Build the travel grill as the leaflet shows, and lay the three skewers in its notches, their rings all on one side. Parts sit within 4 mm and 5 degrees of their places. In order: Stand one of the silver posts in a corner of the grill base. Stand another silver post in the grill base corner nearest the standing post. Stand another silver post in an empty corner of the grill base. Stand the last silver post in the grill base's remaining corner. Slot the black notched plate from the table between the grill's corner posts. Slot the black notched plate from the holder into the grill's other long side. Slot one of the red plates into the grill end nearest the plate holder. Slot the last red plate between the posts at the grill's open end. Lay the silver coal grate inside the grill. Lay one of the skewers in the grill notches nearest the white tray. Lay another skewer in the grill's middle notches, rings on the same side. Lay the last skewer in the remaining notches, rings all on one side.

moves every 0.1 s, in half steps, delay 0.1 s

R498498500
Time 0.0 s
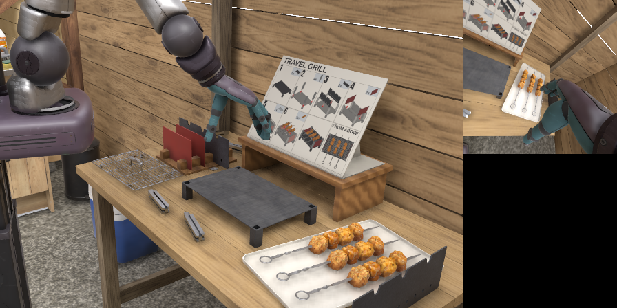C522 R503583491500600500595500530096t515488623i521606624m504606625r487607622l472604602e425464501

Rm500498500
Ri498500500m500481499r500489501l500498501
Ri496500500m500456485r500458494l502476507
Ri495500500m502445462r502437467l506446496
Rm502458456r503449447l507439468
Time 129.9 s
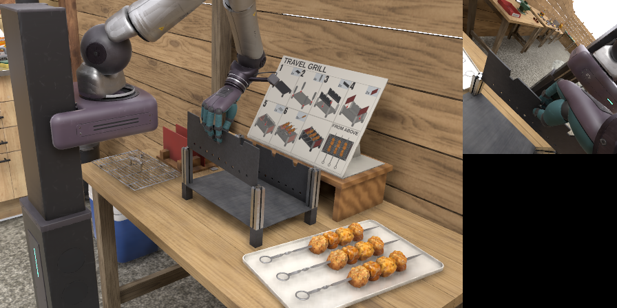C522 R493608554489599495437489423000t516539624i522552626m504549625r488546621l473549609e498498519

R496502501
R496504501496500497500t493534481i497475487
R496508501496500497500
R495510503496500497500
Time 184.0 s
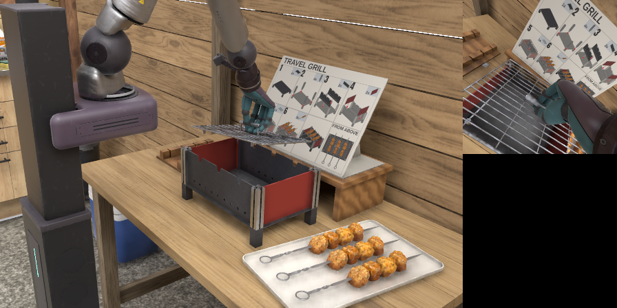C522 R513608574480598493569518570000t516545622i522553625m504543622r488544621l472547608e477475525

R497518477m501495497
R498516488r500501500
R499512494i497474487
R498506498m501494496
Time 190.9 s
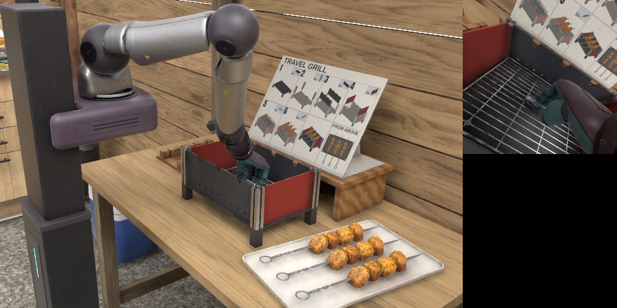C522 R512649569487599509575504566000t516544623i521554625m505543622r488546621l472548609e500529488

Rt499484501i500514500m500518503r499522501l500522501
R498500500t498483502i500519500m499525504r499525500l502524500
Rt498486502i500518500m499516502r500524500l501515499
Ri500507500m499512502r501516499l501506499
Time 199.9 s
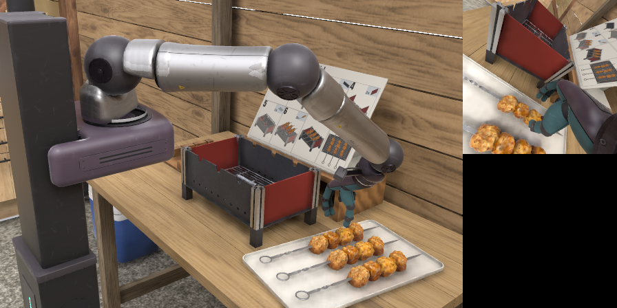C522 R569649523500600500453500588050t515514624i523579625m506579625r490540566l479539559e526543464

R490552497
R490570497
R494568499
R496556499
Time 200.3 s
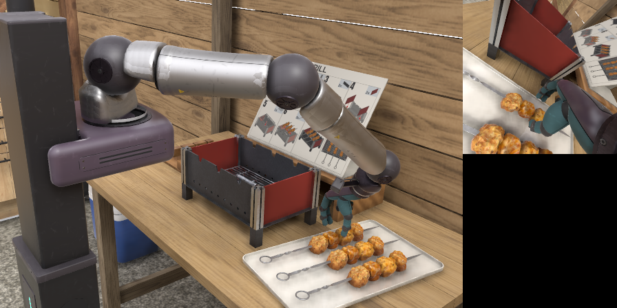C522 R569658523500600500453500588050t515514624i523579625m506579625r490540566l479539559e526550465

R496542499
R496526499
hold
R498504500
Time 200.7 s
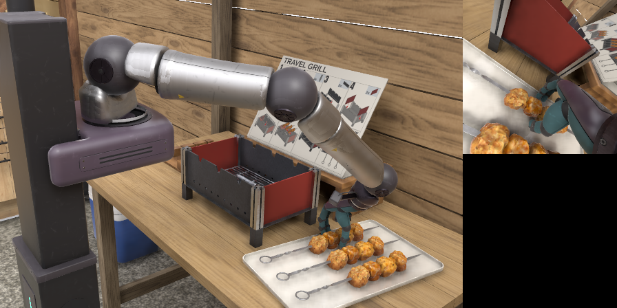C522 R568664523500600500453500588050t515514624i523579625m506579625r490540566l479539559e527555467

hold
hold
Rt500505500i500495500m500496500
hold
Rt500505500i500495500m500496500
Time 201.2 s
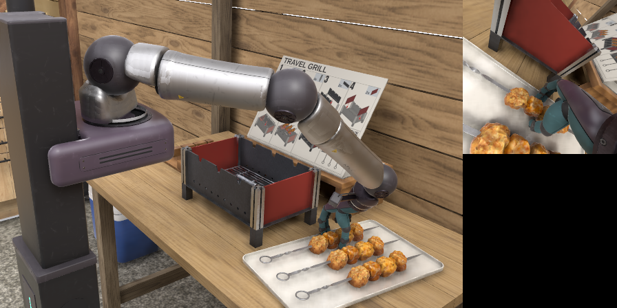C522 R568664523500600500453500588046t515516624i523576626m506577625r490540566l479539559e527555467

Rt500504500i500495500m500496500
Rt500504500i500495500m500496501
Rt500504500i500495500m500496500
Rt500504500i500495500m500495500
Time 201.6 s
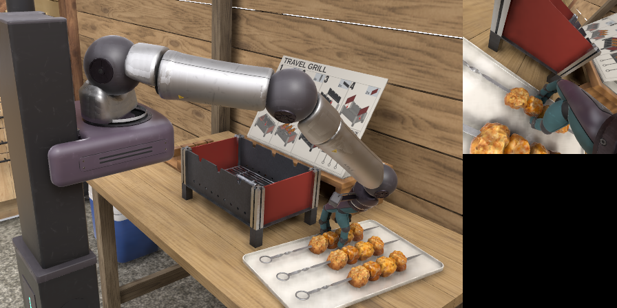C522 R568664523500600500453500588034t515521624i523569626m506572625r490540566l479539559e527555467

Rt500499500i500495500m500495500
Rt500499500i500499500m500495500
Rm500495500
Rm500495500
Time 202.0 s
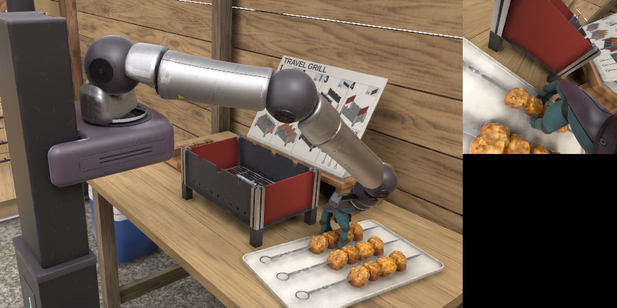C522 R568664523500600500453500588031t515521625i524567626m506565625r490540566l479539559e527555467

Rm500495500
Rm500495500
Rm500495500
Rm500495500
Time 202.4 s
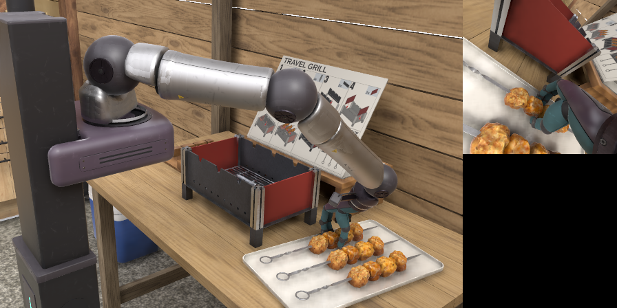C522 R568664523500600500453500588028t515521625i524568626m506559625r490540566l479539559e527555467

Rm500495500
Rm500494500
Rm500494500
Rt500505500i500498500m500498499
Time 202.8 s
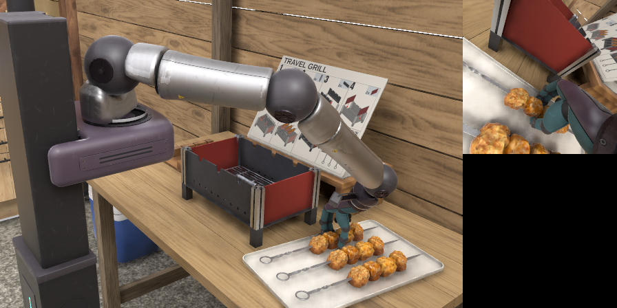C522 R568664523500600500453500588026t515520625i524567626m506555626r490540566l479539559e527555467

Rt500510499i500496499m500498498r500500498l500500499
Rt501514497i500494498m499496496r500500497l500500497
Rt501513497
Rt501513497i499493499m499492497r500500497l501500497
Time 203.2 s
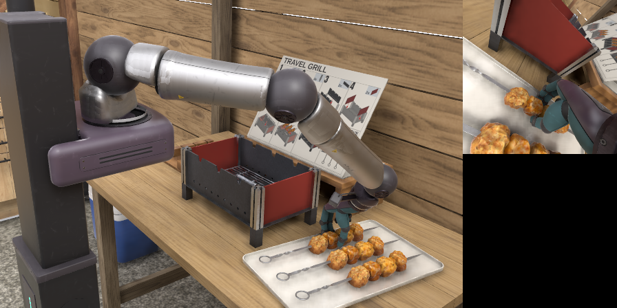C522 R568664523500600500453500588022t515523624i524566625m506555625r490540564l479539558e527555467

Rr500500497l501501497
Rm500493497r500500497
Ri499493498r500500497l500500498
Rr500500497l500500498
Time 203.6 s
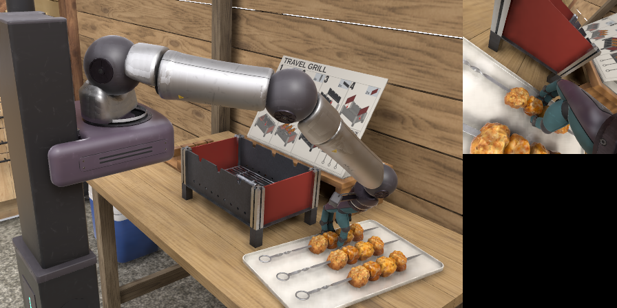C522 R568664523500600500453500588021t515523624i523565626m506554625r490540560l479540554e527555467

hold
hold
R498466500t501513497r500501498l500501499
R496430499
R494394501
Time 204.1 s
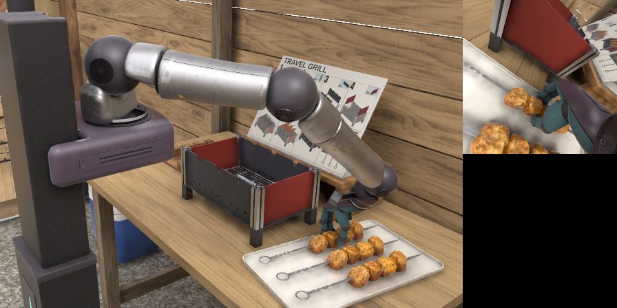C522 R569660523500600500453500588021t515523624i523565625m506554625r491540557l479540552e526552466

R487376504r499501499l500501499
R480376511500498500500
R476384515
R469392518500496502500m500495498r500502499
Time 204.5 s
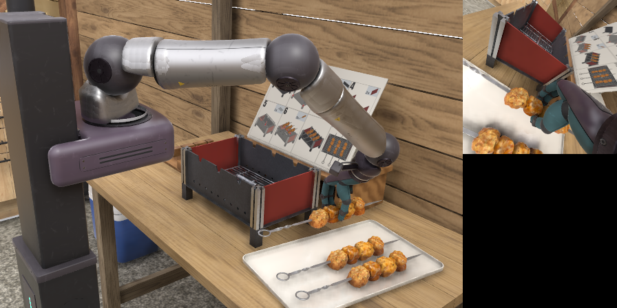C522 R566641524501600500452500588021t515523624i523565625m506554625r490541556l478541551e525535462

R467396520500496502500
R459390523500496502500
R450384529500494500500
R439384536500494500500
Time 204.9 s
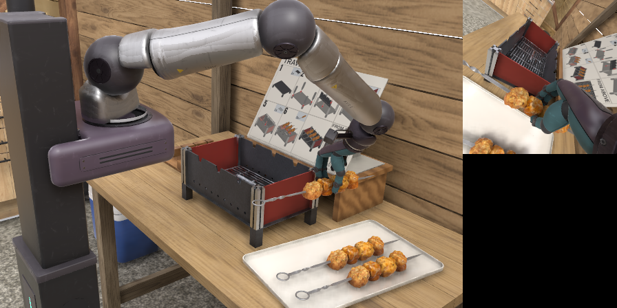C522 R562625527500600500451500587021t515523624i523565625m507554626r490543556l478541551e522525461

R427394545500492500500
R414416553500490500500
R401444559500490500500
R394476564500490502500
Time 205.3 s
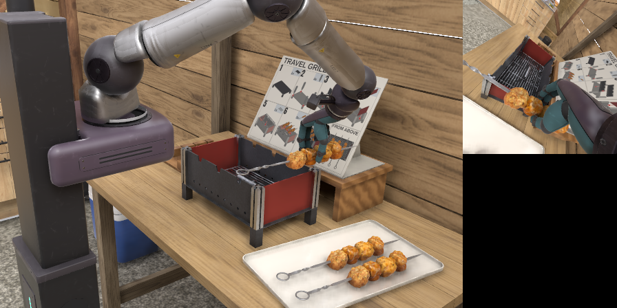C522 R548608536501600500446500584021t515523624i523565625m507554626r490543556l478541551e515507462

R392504564500490502500
R397526561500488500500
R408538554500490500500
R426546542500492500500
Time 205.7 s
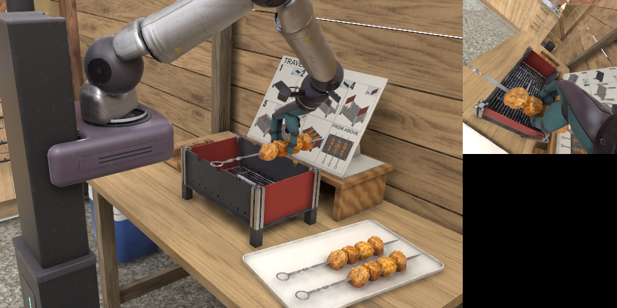C522 R531611547500600500441501581021t515524624i523565625m507554626r490543556l478541551e515504467

R445550531500494500500
R465550517
R481546507
R492536503
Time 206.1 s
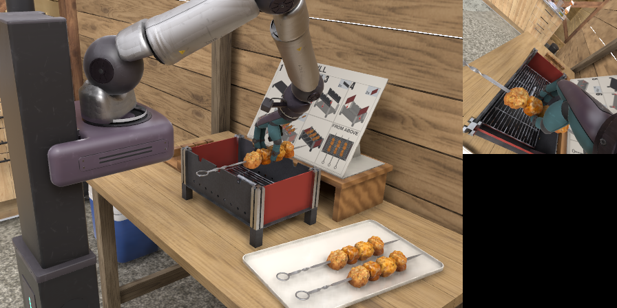C522 R524619551500600499439501579021t515524624i523565625m507554626r490543556l478541551e518507471

R496524501
R498512500
hold
hold
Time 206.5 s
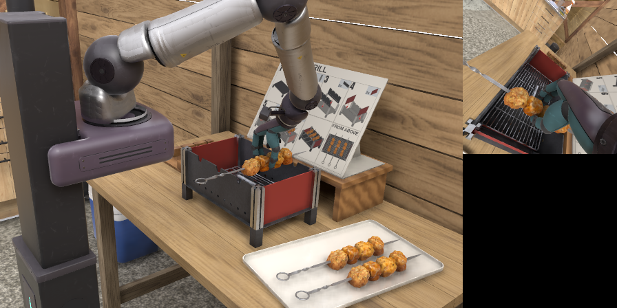C522 R524623551500600500439501579021t515524624i523565625m507554626r490543556l478541551e520511472

hold
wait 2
R498506502
R498516502500498500500
R500524502
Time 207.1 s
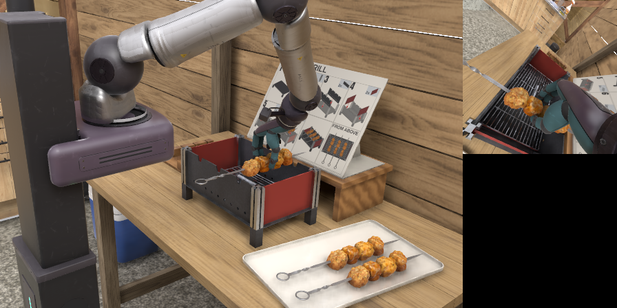C522 R524624551500600500439501579021t515524624i523565625m507554626r490543556l478541551e520512472

R500524502
R500524502
R498524500
R498522500
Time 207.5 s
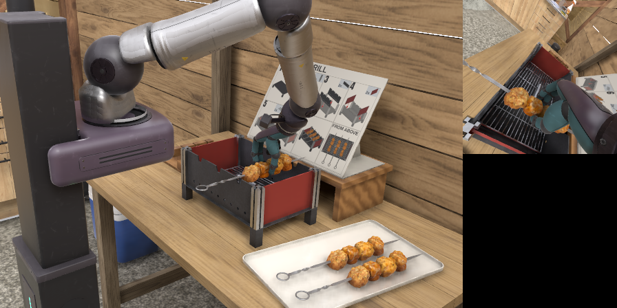C522 R524628552500600499438501578021t515524624i523565625m507554626r490543556l478541551e522515473

R498518500
R498512500
hold
hold
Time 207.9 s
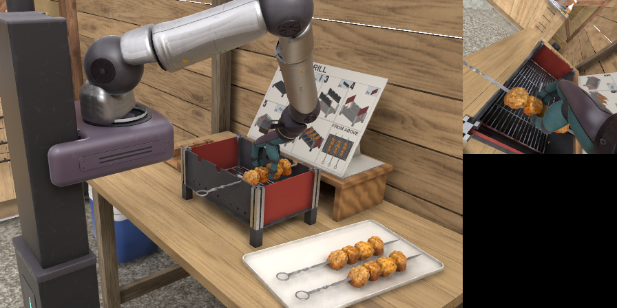C522 R524631552500600500438500579021t515524624i523565625m507554626r490543556l478541551e523517474

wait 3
Rt501506499i500497499m499497499
Rt501500500i500499500m500499500
Rt500498500i500502500m500502500
Rt500496500i500504500m500504500
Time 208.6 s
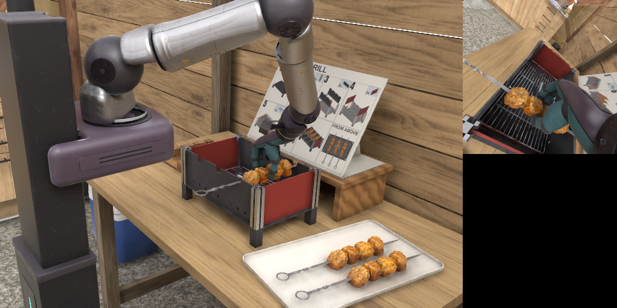C522 R524632552500600500438501579023t515523624i524566626m507554626r490543556l478541551e523517474

Rt500491500i500510500m500518500r500499502l500499501
Rt500487500i500514500m500524499r500497503l501497503
Rt500493500i500509500m500523498r500498506l500498505
Rt499500500m500511499r500499504
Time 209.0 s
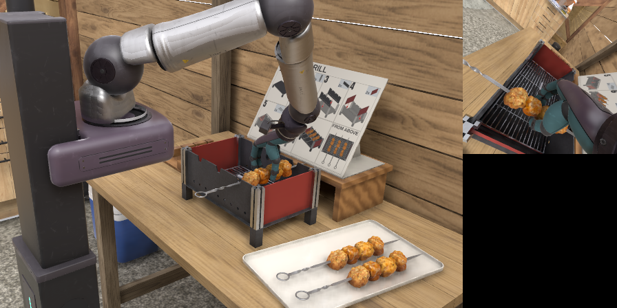C522 R524631552500600500438501579049t515512625i524578626m507574626r490541558l479539553e523517474

Rt500503500m500502500r500500503l500500502
Rt500503500r500500502l500501503
Rr500500502
Rr500500502
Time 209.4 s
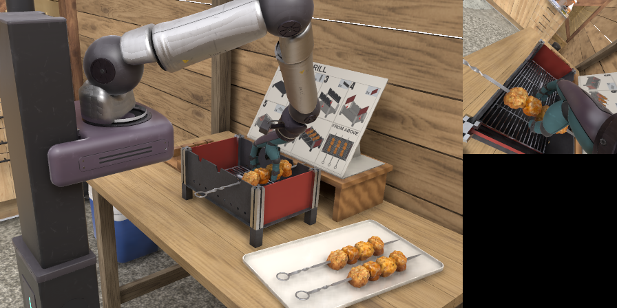C522 R524631552500600499438501579051t515514625i524579626m507580625r490540562l478539557e523517474

R498498500r500500502l501500501
R498496500r500500502
R498480500r500500502
R498452498l500499501
R510430489498502502500
